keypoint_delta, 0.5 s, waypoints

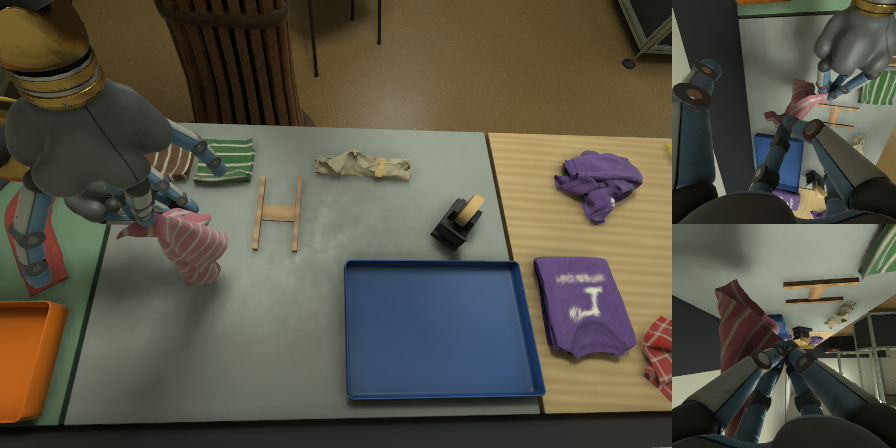R -235 609 262, 78 61 -8, 51 -57 65, 0, tips 0 -7 182, 10 2 184, 0 11 184, -12 0 184. L -212 416 174, -6 98 -20, -73 9 68, 0, tips 0 11 182, 116 0 177, -4 -2 180, -115 0 177. Base. Camera 800, 6 93 37, 100 -7 0

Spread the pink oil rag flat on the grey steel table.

R512478534483514479488515476t500531480i454498468m499453467r545501468 L503500494502500501503500503t500468479i500500500m504540472r500500500 B500500500
